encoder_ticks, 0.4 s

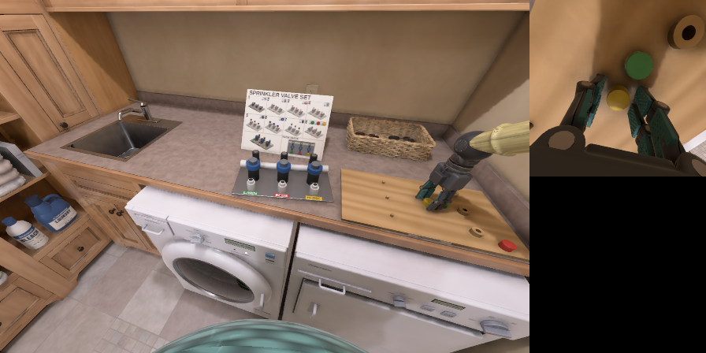R joints 149 41 -4 102 -44 -48 85, 676 -550 33, 0 1 -100, -98 -19 0, 45. Torso joints 660. Base. Camera 135 7 558, 76 7 -65, 10 -100 0
3748,2514,2001,3203,1543,1501,3010,45,660,0,0,2048

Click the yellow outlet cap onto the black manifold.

3747,2510,2000,3205,1541,1505,3014,0,660,0,0,2048
